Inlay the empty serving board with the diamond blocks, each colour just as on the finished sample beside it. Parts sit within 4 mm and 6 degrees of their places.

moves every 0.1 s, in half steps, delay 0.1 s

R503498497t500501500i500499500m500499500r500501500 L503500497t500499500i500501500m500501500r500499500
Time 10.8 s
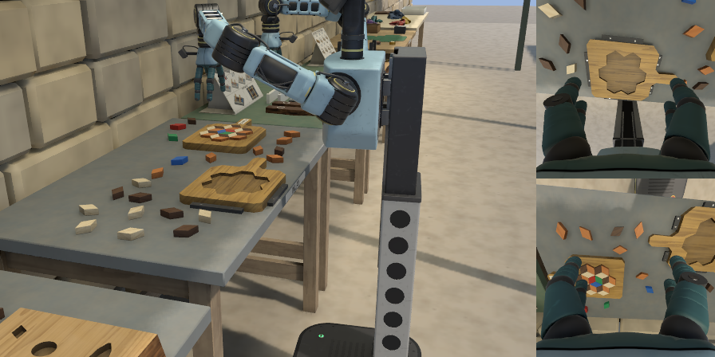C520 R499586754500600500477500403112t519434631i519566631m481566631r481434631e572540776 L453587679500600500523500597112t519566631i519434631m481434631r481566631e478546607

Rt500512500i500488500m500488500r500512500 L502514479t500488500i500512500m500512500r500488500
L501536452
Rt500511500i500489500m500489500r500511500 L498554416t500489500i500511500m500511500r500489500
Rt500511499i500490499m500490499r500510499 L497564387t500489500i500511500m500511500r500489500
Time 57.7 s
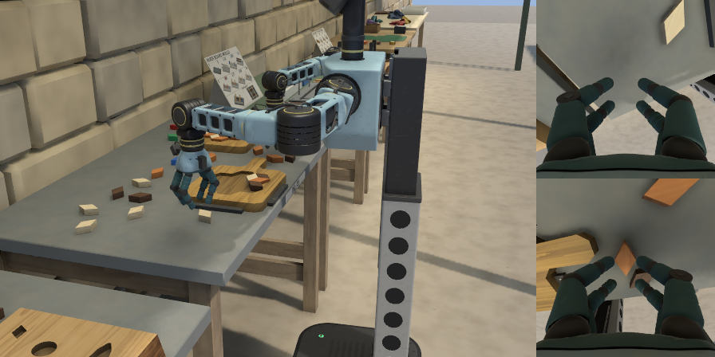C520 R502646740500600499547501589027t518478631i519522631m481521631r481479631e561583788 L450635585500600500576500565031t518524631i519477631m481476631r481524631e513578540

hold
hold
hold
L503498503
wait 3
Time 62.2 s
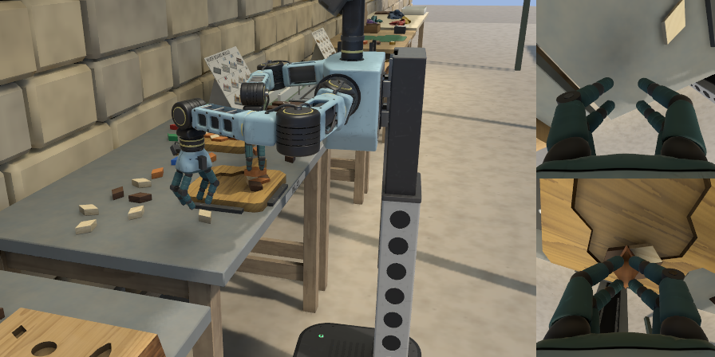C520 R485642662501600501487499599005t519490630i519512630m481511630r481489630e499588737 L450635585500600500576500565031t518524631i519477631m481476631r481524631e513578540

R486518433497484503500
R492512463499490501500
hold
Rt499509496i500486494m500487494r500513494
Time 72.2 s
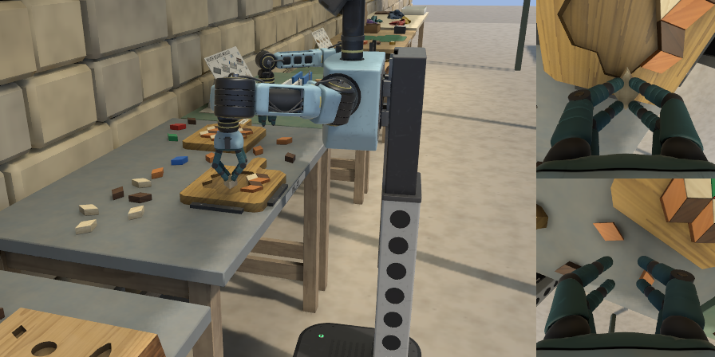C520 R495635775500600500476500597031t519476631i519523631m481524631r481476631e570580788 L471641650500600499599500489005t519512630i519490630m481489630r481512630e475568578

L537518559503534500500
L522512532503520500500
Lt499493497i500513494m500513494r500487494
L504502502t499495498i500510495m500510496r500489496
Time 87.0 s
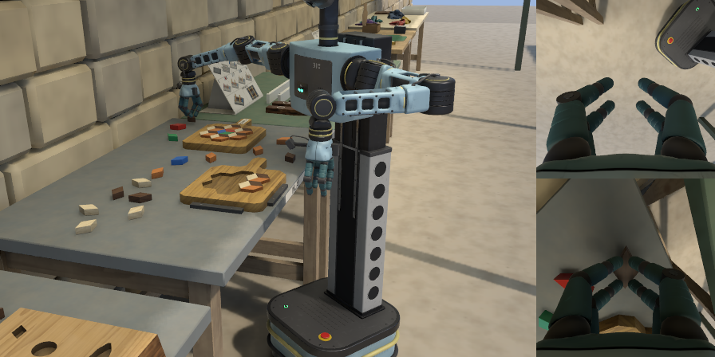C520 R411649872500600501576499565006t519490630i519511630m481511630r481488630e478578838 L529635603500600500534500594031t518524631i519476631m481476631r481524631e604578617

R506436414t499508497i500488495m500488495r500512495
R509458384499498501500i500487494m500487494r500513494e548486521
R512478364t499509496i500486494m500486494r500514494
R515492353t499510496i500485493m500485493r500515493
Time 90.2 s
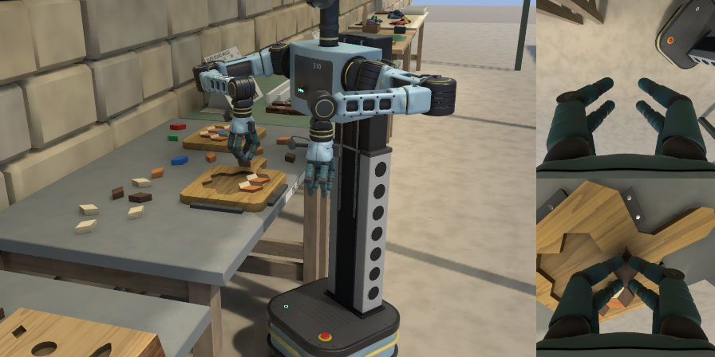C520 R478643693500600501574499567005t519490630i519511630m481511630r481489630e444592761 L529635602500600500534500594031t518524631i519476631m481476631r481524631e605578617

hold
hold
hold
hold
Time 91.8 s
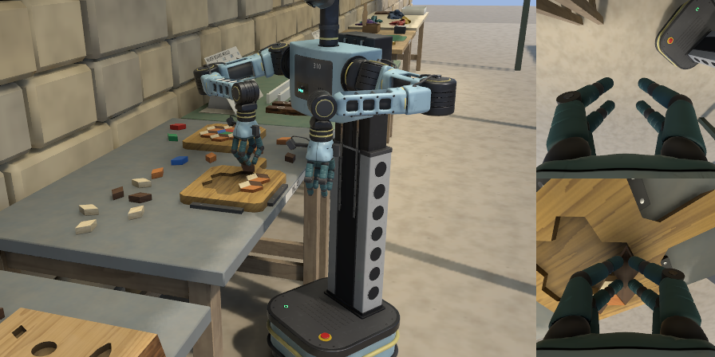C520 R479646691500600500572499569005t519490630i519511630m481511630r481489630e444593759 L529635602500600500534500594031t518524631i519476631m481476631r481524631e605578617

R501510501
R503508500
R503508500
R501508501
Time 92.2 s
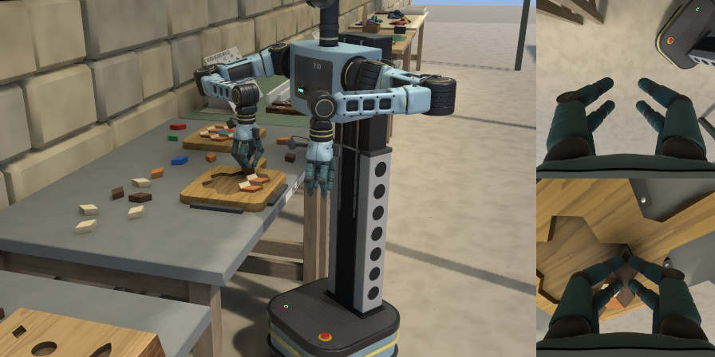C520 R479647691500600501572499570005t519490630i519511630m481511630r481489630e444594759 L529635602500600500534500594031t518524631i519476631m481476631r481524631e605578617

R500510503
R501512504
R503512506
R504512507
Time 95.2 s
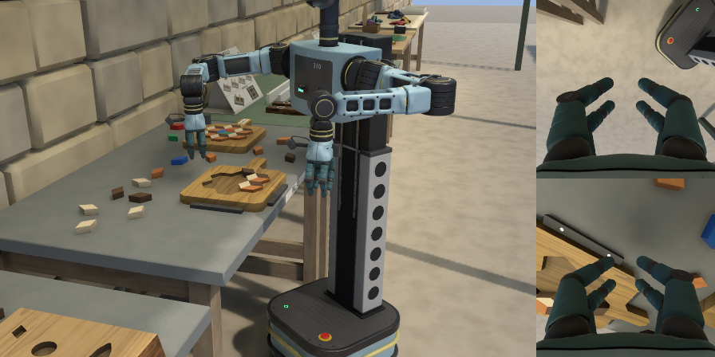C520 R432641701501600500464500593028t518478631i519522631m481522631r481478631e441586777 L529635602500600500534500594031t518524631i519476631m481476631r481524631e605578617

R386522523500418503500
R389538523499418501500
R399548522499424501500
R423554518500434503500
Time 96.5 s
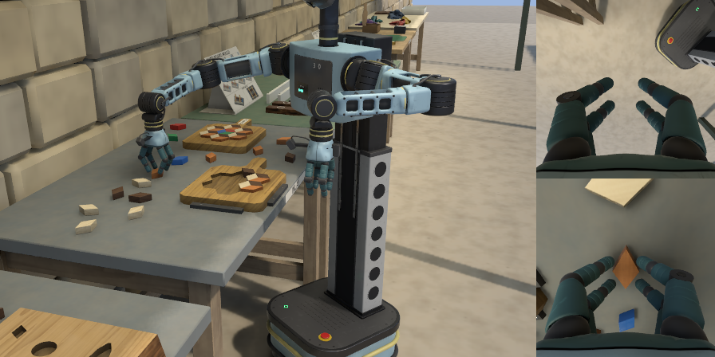C520 R403656706500600500408500540027t518478631i519522631m481522631r481478631e441591772 L529635602500600500534500594031t518524631i519476631m481476631r481524631e605578617

Rr500505500
Rt500505500i500496500m500495500r500505500
R501498501t500505500i500496500m500495500r500505500
Rt500505500i500496500m500495500r500505500
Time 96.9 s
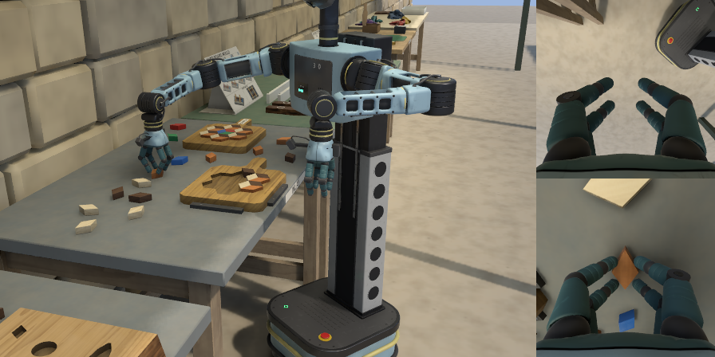C520 R403656706500600500409500541017t519484631i519518631m481516631r481484631e442591772 L529635602500600500534500594031t518524631i519476631m481476631r481524631e605578617

Rt500501500i500496500m500501500r500505500
Rt500502499i500497499m500496499r500504499
Rt500505497i500493497m500491496r500508496
Rt500505498m500490496
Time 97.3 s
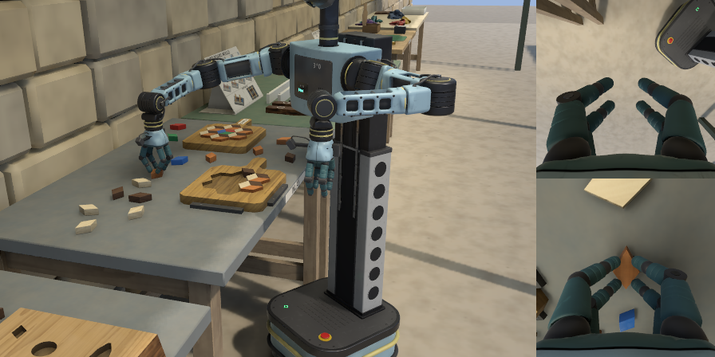C520 R403656706500600500409500541012t519487631i519515631m481515631r481487631e442590771 L529635602500600500534500594031t518524631i519476631m481476631r481524631e605578617

R501488501m500493497r500506497
R503474500500502500500t500503500i500495499m500493498r500506498
R510452499499506501500t500504499i500493498m500492498r500507498
R524436496500514500500t500505498i500492497m500491497r500509497
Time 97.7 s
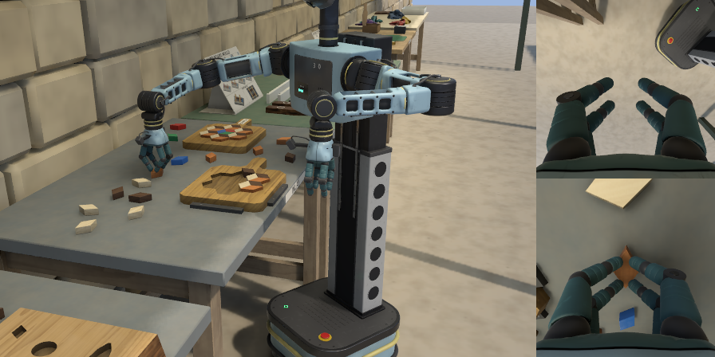C520 R403653706500600500409500542007t519489630i519512630m481511630r481489630e441589772 L529635602500600500534500594031t518524631i519476631m481476631r481524631e605578617

R553432489500526500500t500506498i500491497m500490496r500510496
R581438478500536500500t500507497i500490496m500489495r500511495
R607460470500542500500i500489495m500488494r500513494
R624480462499544499500t500508496i500487494m500486493r500514493
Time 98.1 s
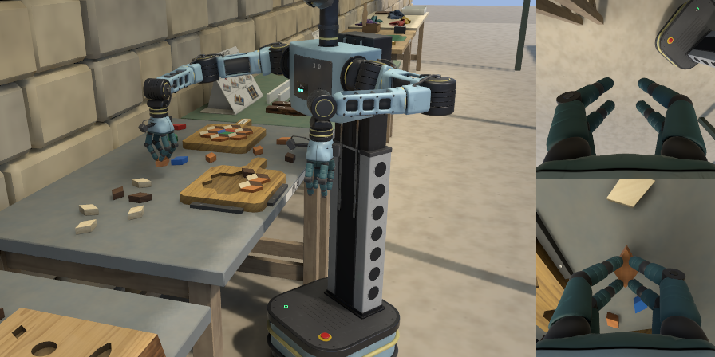C520 R413642703499600500417499556006t519489630i519512630m481511630r481489630e441586775 L529635602500600500534500594031t518524631i519476631m481476631r481524631e605578617

R634494461500544497500t499509496i500486494m500485493r500515493
R638500460500546497500i500485493m500484492r500516492
R640500458500546497500e504504460
R640500458499546499500e505504453
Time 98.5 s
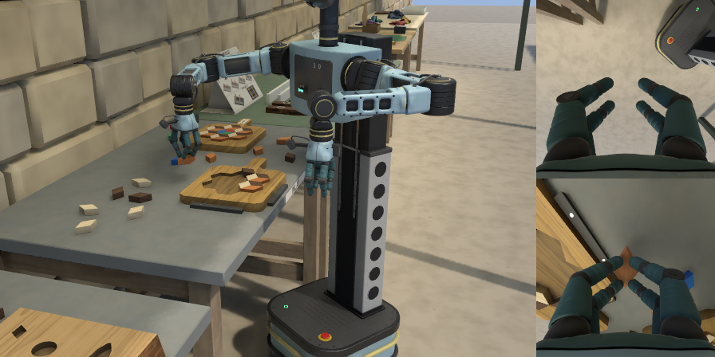C520 R435641696499600500435500576006t519490630i519512630m481511630r481489630e441587771 L529635602500600500534500594031t518524631i519476631m481476631r481524631e605578617

R638500460500544500500e508504442
R637502461501544499500
R630504462500544497500
R617510466499542499500
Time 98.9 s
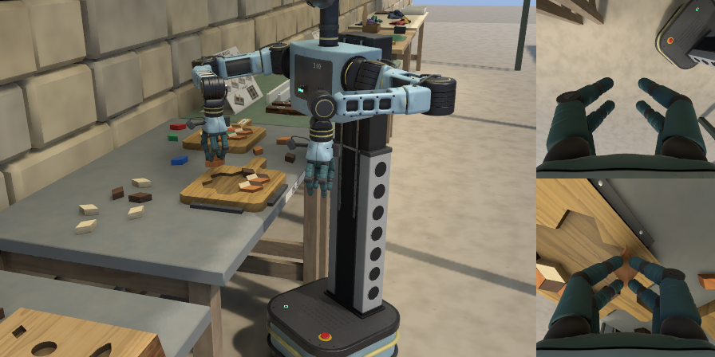C520 R459641688499600501458499591006t519490630i519512630m481511630r481489630e443588761 L529635602500600500534500594031t518524631i519476631m481476631r481524631e605578617

R594516474499534499500
R568518482499526499500
R540512492499516499500
hold
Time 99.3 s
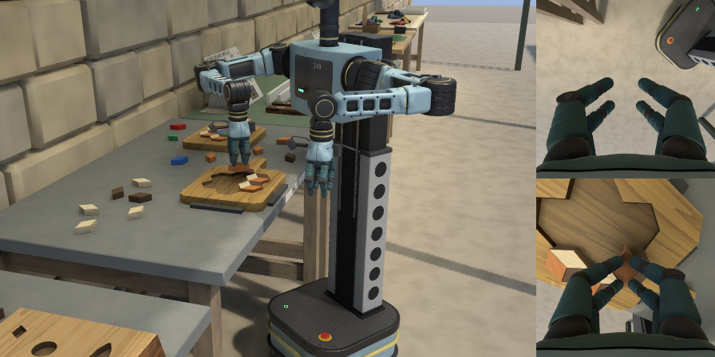C520 R475644683499600500477500597006t519490630i519512630m481511630r481489630e445590753 L529635602500600500534500594031t518524631i519476631m481476631r481524631e605578617

hold
hold
hold
R501500501500498500500
R501502501500494500500
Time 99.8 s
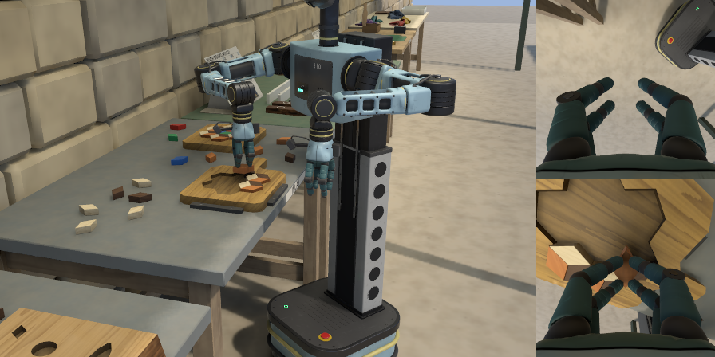C520 R476644683500600500479500598006t519490630i519512630m481511630r481489630e446590753 L529635602500600500534500594031t518524631i519476631m481476631r481524631e605578617

R503506500
R501510501500494500500
R501512501
R500512503
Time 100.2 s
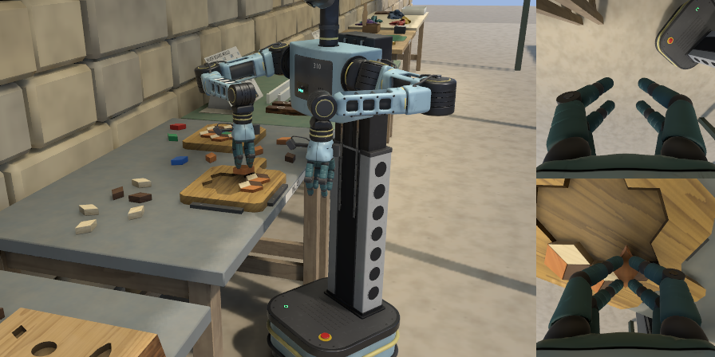C520 R476645682500600500475500597006t519490630i519512630m481511630r481489630e446591753 L529635602500600500534500594031t518524631i519476631m481476631r481524631e605578617

R500514503
R500514503
R500514503
R500512503
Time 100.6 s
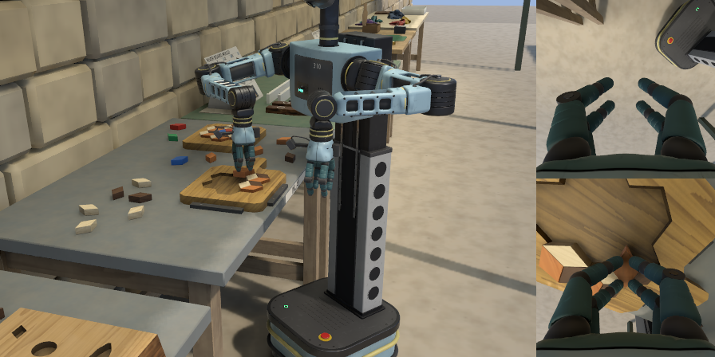C520 R476648682500600500475500597006t519490630i519512630m481511630r481489630e446592753 L529635602500600500534500594031t518524631i519476631m481476631r481524631e605578617

R504510504
R508508506
R511506506
hold
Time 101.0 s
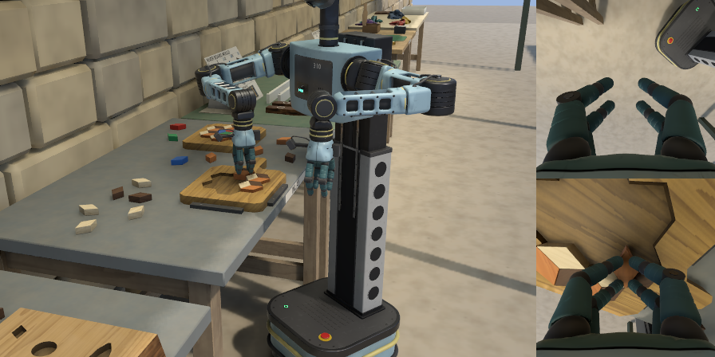C520 R477650683500600500475500597006t519490630i519512630m481511630r481489630e446593753 L529635602500600500534500594031t518524631i519476631m481476631r481524631e605578617

R504500504
hold
hold
R504500504m500485493r500515493
Rt499503498i500493496m500492496r500508496
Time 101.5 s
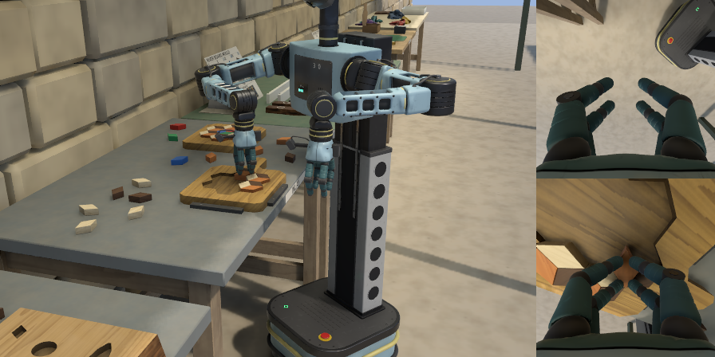C520 R477650683500600500475500597006t519490630i519512630m481511630r481489630e446593753 L529635602500600500534500594031t518524631i519476631m481476631r481524631e605578617

Rt499494501i500503500m500504500r500496500
Rt499489501i500510501m500511501r500489501
R503488503t500488501i500511502m500513501r500488501
R500472503t500493501m500509501r500491501
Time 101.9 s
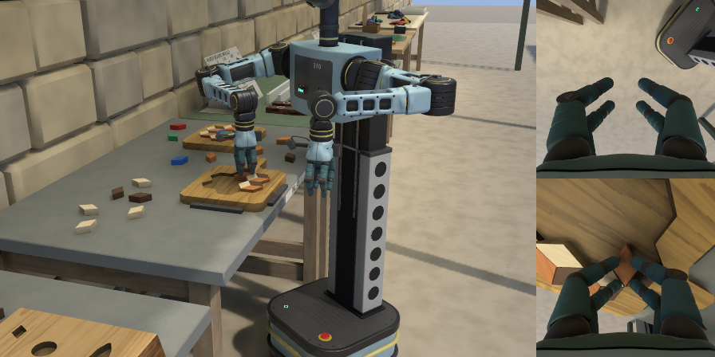C520 R478650683500600500475500597022t518480631i519518630m481518631r481482631e446593753 L529635602500600500534500594031t518524631i519476631m481476631r481524631e605578617

R494454511i500504501
R484444526500502500500i500501500m500501500r500499500
R460456563
R437474599500502500500
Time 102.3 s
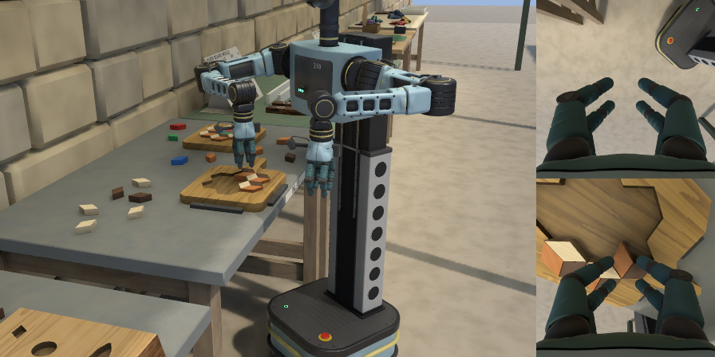C520 R475642687500600500476500597028t519478631i519522631m481522631r481478631e444589757 L529635602500600500534500594031t518524631i519476631m481476631r481524631e605578617

R422492624
R416498635501502499500
R419500638501502499500
R419500638501504499500
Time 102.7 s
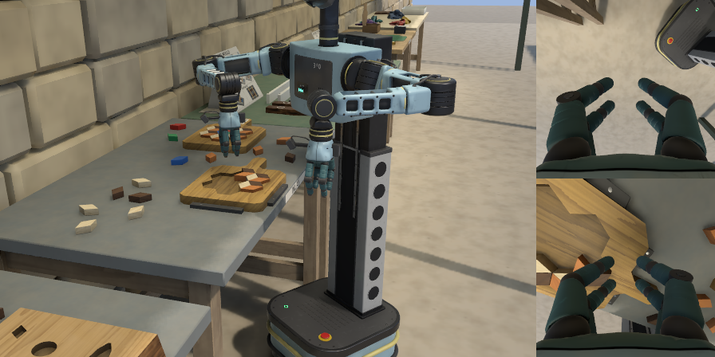C520 R461641709500600499477501597028t519478631i519522631m481522631r481478631e441588783 L529635602500600500534500594031t518524631i519476631m481476631r481524631e605578617

R422500638
R422500641
R423502642503502500500
R424502644
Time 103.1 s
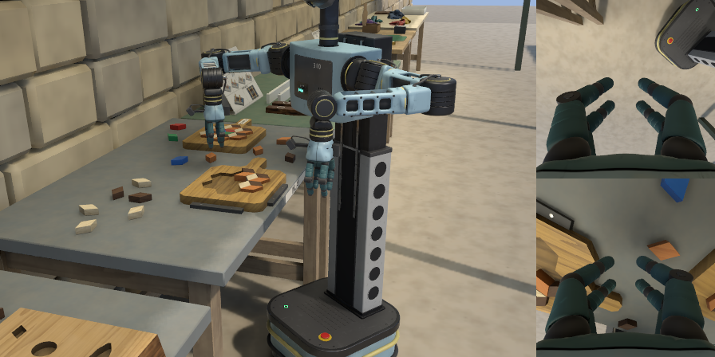C520 R447641733501600499478501598028t519478631i519522631m481522631r481478631e449585810 L529635602500600500534500594031t518524631i519476631m481476631r481524631e605578617

R427500644501502501500
R430500644501502501500
R431500645501504501500
R433500644
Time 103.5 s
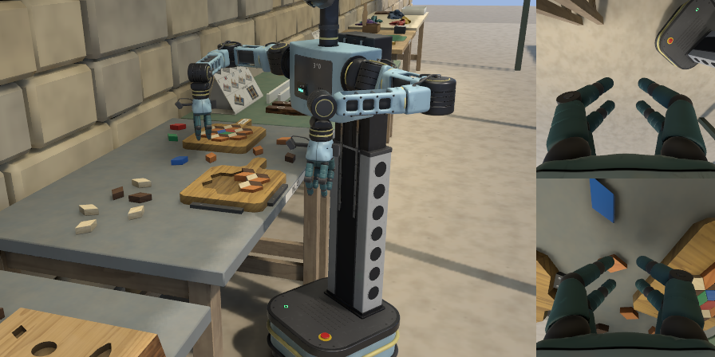C520 R434641757501600499480501598028t519478631i519522631m481522631r481478631e463580829 L529635602500600500534500594031t518524631i519476631m481476631r481524631e605578617

R434500646
R436500647501502501500e565486545
R437500648
R440500648501502501500
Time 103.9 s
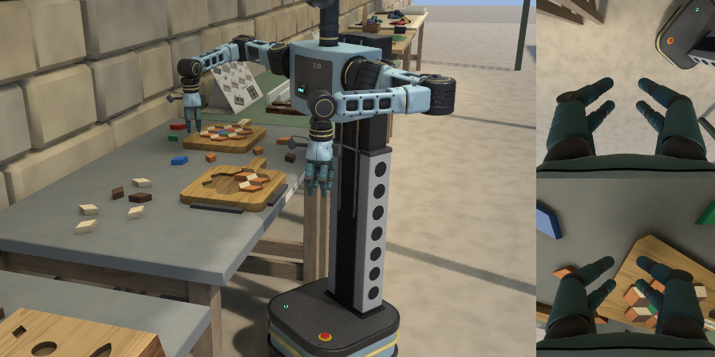C520 R423641783500600499481501598028t519478631i519522631m481522631r481478631e476577837 L529635602500600500534500594031t518524631i519476631m481476631r481524631e605578617

R443500649503502500500
R444500650503504500500
R445498649
R447500650e506504503
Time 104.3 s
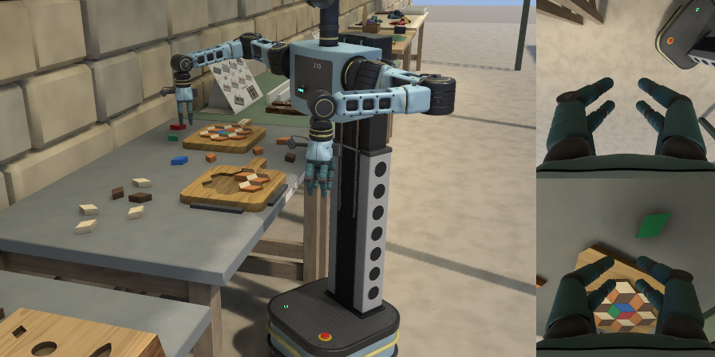C520 R413641808501600499483501599028t519478631i519522631m481522631r481478631e481575840 L529635602500600500534500594031t518524631i519476631m481476631r481524631e604578617

R450508650503502503500e496506498
R451518649e483514494
R453534647503502503500e469512485
R457546640501502501500
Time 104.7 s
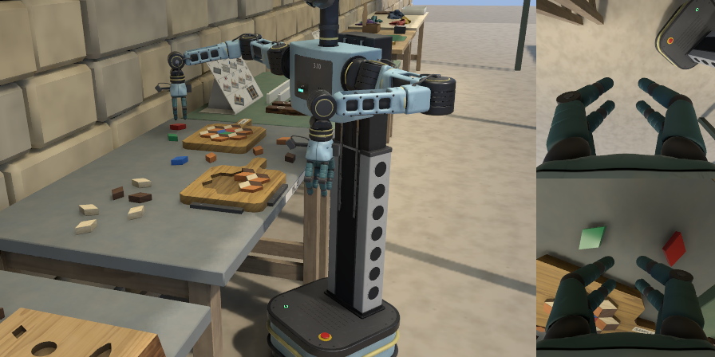C520 R404643834501600499484501599028t519478631i519522631m481522631r481478631e479577839 L529635602500600500534500594031t518524631i519476631m481476631r481524631e604578617

R468552611
R478552579504502502500
R489546544
R497536520
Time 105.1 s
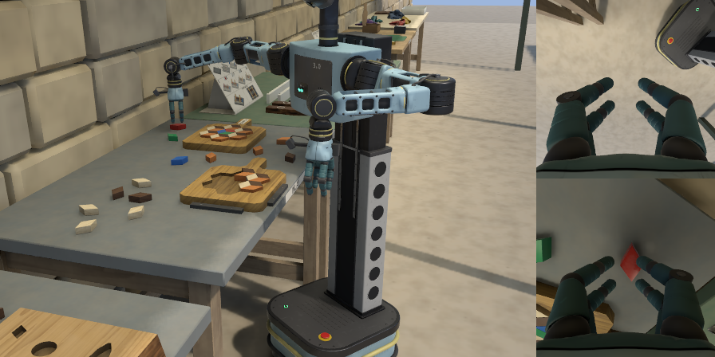C520 R399653850501600499485501599028t519478631i519522631m481522631r481478631e471579835 L529635603500600500534500594031t518524631i519476631m481476631r481524631e604578617

R500522506
hold
hold
hold
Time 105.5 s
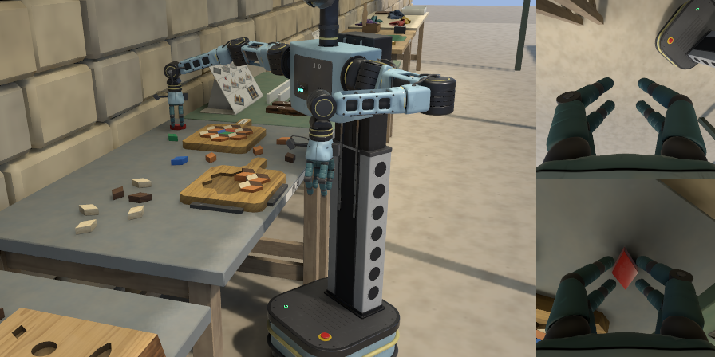C520 R399656851500600500485500599028t519478631i519522631m481522631r481478631e470580834 L529635602500600500534500594031t518524631i519476631m481476631r481524631e604578617

hold
hold
hold
R504498496
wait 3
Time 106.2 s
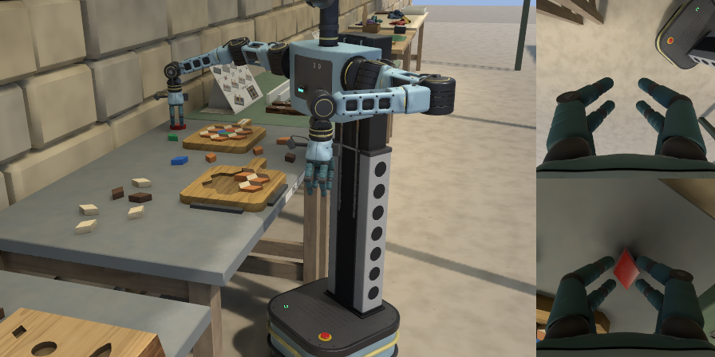C520 R399656850500600500485500599028t519478631i519522631m481522631r481478631e471580834 L529635602500600500534500594031t518524631i519476631m481476631r481524631e604578617

hold
R503500503500498500500t500506500i500495500m500496500r500505500
R503502503499496501500
Rt500506500m500496500
R503500500500496500500t500506500i500495500m500496500r500505500
R503498500500498500500t500506500i500495500m500496500r500505500
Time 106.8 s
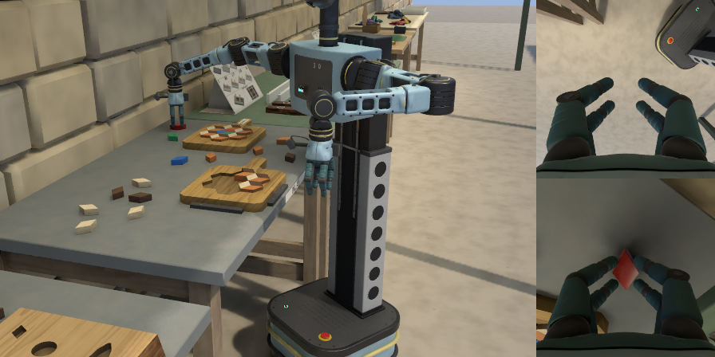C520 R399656851500600500483500599017t519484631i519517631m481518631r481482631e471580834 L529635602500600500534500594031t518524631i519476631m481476631r481524631e604578617

Rt500506499m500496500
Rt500502499i500499500m500499500r500501500
Rt500506497i500491496m500492497r500508497
Ri500490496
R503498500m500491497r500509497
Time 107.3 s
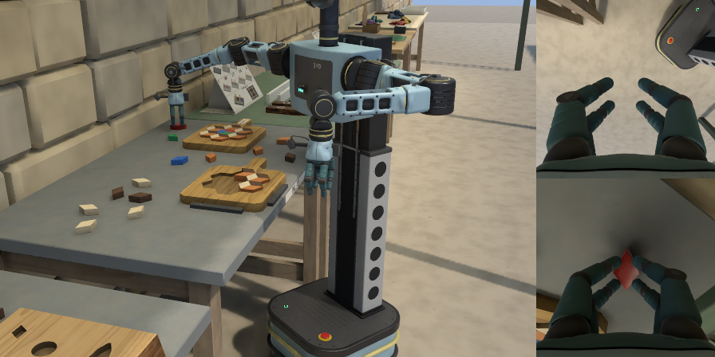C520 R399656851500600500483500598009t519489630i519515631m481515631r481486631e471580834 L529635602500600500534500594031t518524631i519476631m481476631r481524631e604578617

R503488500t500504499m500494498r500506498
R501474499t500504499i500493498m500494498r500506498
R504452490500504500500t500505498i500492497m500493497r500507497
R512436475500506500500t500506498i500491497m500492497r500509497
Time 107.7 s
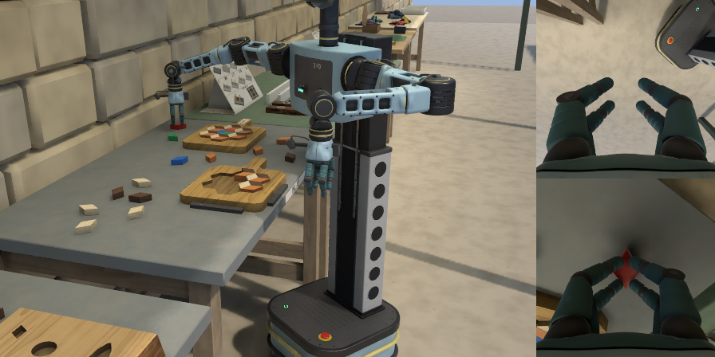C520 R399653851500600500483500598005t519490630i519511630m481513630r481489630e472579835 L529635602500600500534500594031t518524631i519476631m481476631r481524631e604578617

R524432444500512500500t500507497i500490496m500490496r500510496
R533438416500518500500i500488495m500489496r500511495
R544456386500522500500t499508496i500487494m500488495r500512494e548492524
R551476368499522499500t499509496i500486493m500487494r500514493
